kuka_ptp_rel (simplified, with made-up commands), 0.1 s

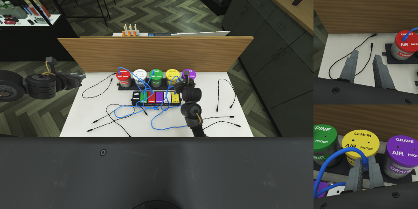R joints 4 -1 -21 117 21 -59 152, 571 -144 168, 86 12 -49, 27 -93 24, 12. L joints 66 82 -82 132 -30 -46 -82, 514 423 270, 81 0 -59, -14 -97 -18, 28. Torso joints 832. Base. Head 0 63. Camera 113 2 708, 46 0 -89, 0 -100 0

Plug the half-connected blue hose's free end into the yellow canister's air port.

R: PTP_REL {A1 2.05, A2 -2.44, A3 2.15, A4 -3.24, A5 -3.69, A6 1.27, A7 4.05}
R: GRIP(0.0)
L: PTP_REL {A1 -0.23, A2 0.07, A3 -0.10, A4 -0.10, A5 0.54, A6 0.04, A7 -0.40}
SET_torso({t1 0.9})
